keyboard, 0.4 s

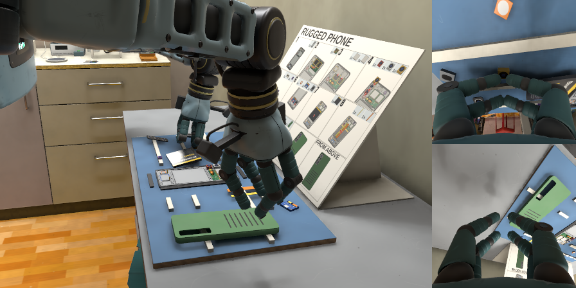R 67 268 489, 14 98 14, -70 0 72, 12, tips 18 -14 131, 19 14 131, -19 14 131, -19 -14 131. L -69 370 925, -25 97 -3, 11 0 -99, 6, tips 19 10 110, 19 -12 110, -19 -7 108, -19 7 108. Base. Camera 384, 1 36 93, 100 -2 0

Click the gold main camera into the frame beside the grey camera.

R> x1 L> d2 r26 s4 x6
